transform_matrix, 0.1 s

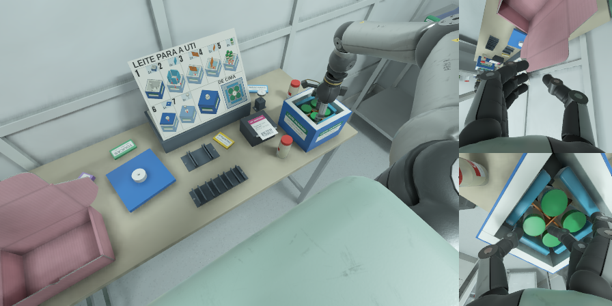R 473 -669 148, 3 -3 -100, 70 -71 4, 41, tips 0 -30 145, 23 90 138, 0 28 146, -23 91 138. L 460 442 412, 44 -56 -70, 79 62 0, 24, tips 0 21 145, 23 -20 147, 0 -20 147, -23 -20 147. Base. Camera 116 -39 786, 48 -30 -82, -53 -85 0
right matrix: 0.715 0.698 0.032 0.473 0.699 -0.715 -0.032 -0.669 0.001 0.045 -0.999 0.148; gripper: 0.041; thumb: 0.000 -0.030 0.145; index: 0.023 0.090 0.138; middle: 0.000 0.028 0.146; ring: -0.023 0.091 0.138
left matrix: -0.432 0.788 0.439 0.460 0.557 0.616 -0.557 0.442 -0.709 0.004 -0.705 0.412; gripper: 0.024; thumb: 0.000 0.021 0.145; index: 0.023 -0.020 0.147; middle: 0.000 -0.020 0.147; ring: -0.023 -0.020 0.147
base: 0.000 0.000 0.000

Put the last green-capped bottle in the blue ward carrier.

right matrix: 0.697 0.716 0.039 0.475 0.717 -0.696 -0.035 -0.663 0.002 0.052 -0.999 0.186; gripper: 0.043; thumb: 0.000 -0.032 0.145; index: 0.023 0.094 0.136; middle: 0.000 0.029 0.146; ring: -0.023 0.094 0.135
left matrix: -0.432 0.788 0.439 0.460 0.557 0.616 -0.557 0.442 -0.709 0.004 -0.705 0.413; gripper: 0.023; thumb: 0.000 0.022 0.145; middle: 0.000 -0.020 0.146
